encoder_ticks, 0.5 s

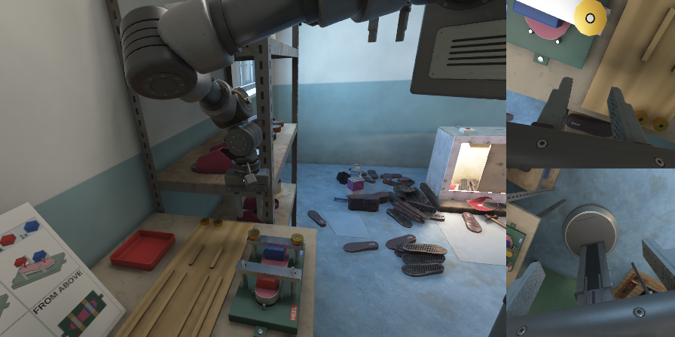R joints 154 7 -129 125 -32 39 -154, 377 -88 537, 0 0 -100, 0 -100 0, 110. L joints 67 55 -103 108 -62 -22 -76, 392 373 115, 0 0 -100, 57 82 0, 41. Torso joints 942. Base. Camera -138 632 488, 82 -43 -38, -48 -87 -6
3804,2130,579,3467,1689,2492,292,110,2808,2678,875,3277,1337,1800,1186,41,942,0,0,2048

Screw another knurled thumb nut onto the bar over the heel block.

3804,2130,579,3467,1689,2491,292,110,2776,2587,970,2936,1336,1910,1673,41,942,0,0,2048
